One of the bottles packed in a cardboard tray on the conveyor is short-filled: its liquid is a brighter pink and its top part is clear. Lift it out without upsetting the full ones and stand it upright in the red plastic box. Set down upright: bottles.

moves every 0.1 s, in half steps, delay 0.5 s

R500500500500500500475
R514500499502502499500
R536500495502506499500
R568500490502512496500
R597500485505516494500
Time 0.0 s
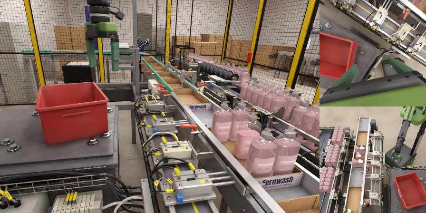C520 R446530425500600500583500445110e444463400

R618498482505518491500
R634498480505522491500
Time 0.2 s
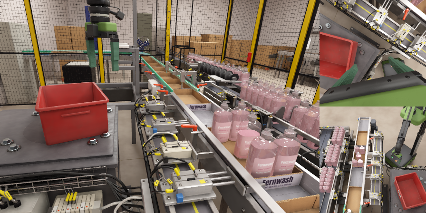C520 R446530425500600500583500445102e444463400

R640498478507522489500
R644498477507524489500
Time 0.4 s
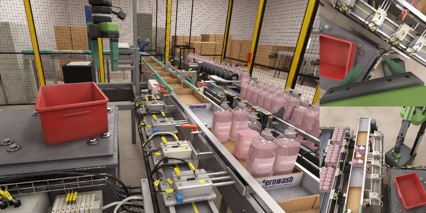C520 R450530424501600501582500443085e445463399

R647496477507524489500
R647496477507524489500
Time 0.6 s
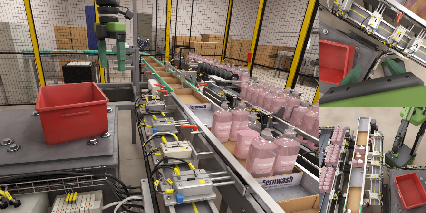C520 R457530423502600502580499439085e450463398

R647496477506524488500
R647496477506524488500
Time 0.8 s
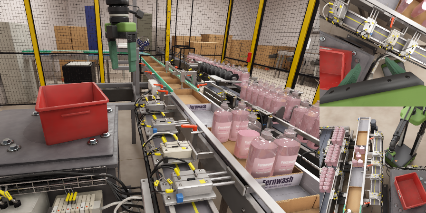C520 R468530422505600503576498435085e458463396

R647496477506524488500
R646494476507524489500
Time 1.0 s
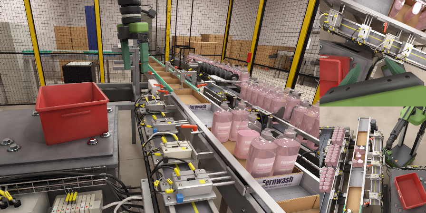C520 R480530420508600505571498430085e466463393

R646494476507522489500
R646494476507522489500
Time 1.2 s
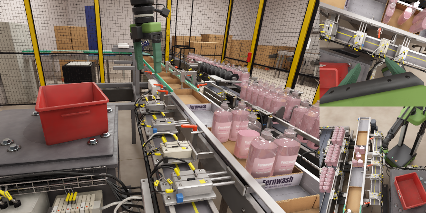C520 R491529418511599506566497425085e475463391

R647492477506524488500
R647492477506524488500
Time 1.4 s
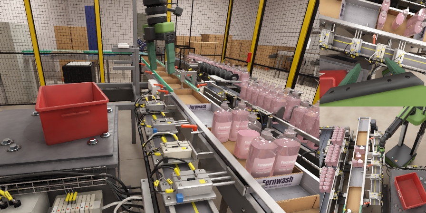C520 R503529416514599507561497421085e483463389

R646492476506524488500
R646492476507524489500
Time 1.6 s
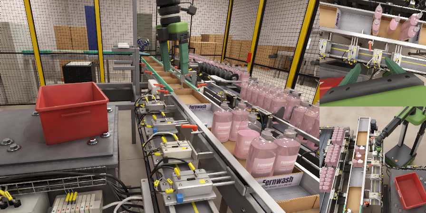C520 R515529414517598507556497417085e491463387

R646490476507524489500
R646490476507524489500
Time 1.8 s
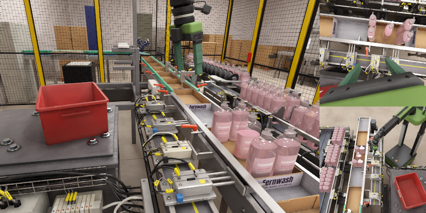C520 R526528412520598508551497414085e500463385

R644490477507522489500
R640490475506522488500
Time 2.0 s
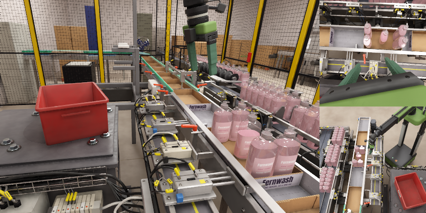C520 R538528410524597508544497410085e508463383

R622492478507520489500
R599494484505516491500
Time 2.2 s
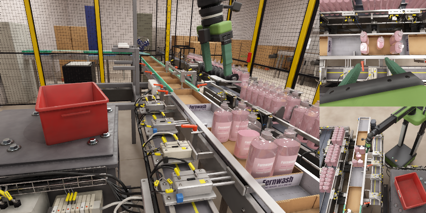C520 R549527408527596508538497408085e516463382

R571494488502512493500
R544496494
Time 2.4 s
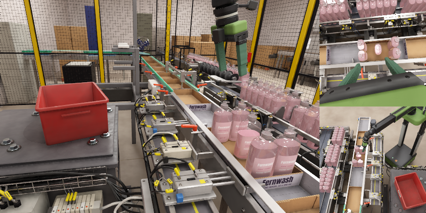C520 R561526407530595508532498405085e525463381

R522498496500504497500
R509498498
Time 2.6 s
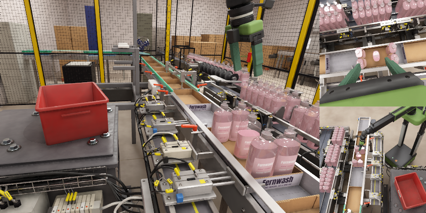C520 R572526405533594508526499404085e533463380

hold
hold
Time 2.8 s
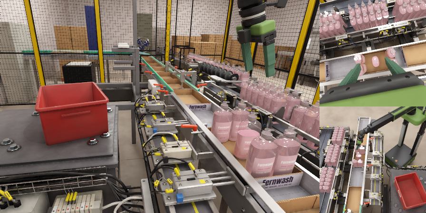C520 R580525403535593508522500402085e540463379

hold
R500502500
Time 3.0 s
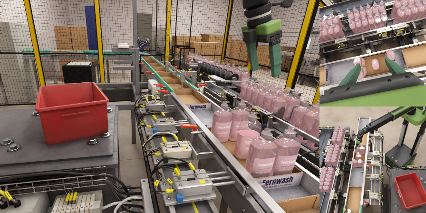C520 R583525403536593507520500402085e543463379

R500510500e499510498
R500520500e499522498
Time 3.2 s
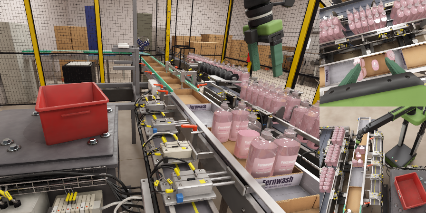C520 R584525403537593507520500402085e544463378

R500534500e499534498
R500546500e502546499
R500560500e504554499
R500570500e508558501
